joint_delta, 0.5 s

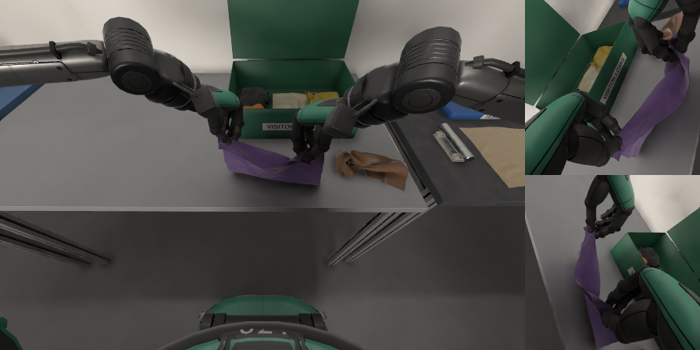R joints 85 61 -72 134 71 -68 36, 410 -88 173, -4 1 -100, 78 62 -3, 0, tips 17 42 122, 21 58 125, 4 57 125, -13 53 121, -28 55 110. L joints 113 55 -103 124 77 -52 35, 458 72 170, 0 -1 -100, -76 65 0, 0, tips 16 -43 123, 21 -56 125, 4 -55 125, -13 -51 122, -28 -53 109. Torso joints 231. Base. Head 0 46. Camera 139 0 472, 59 0 -81, 0 -100 0

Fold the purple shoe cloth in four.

R579395524459560421546499t500507498i499493498m500497499r500501500l500500500 L558607554545634417409500t499501500i500503499m500501499r500500500l500500500 B500500500 E500499
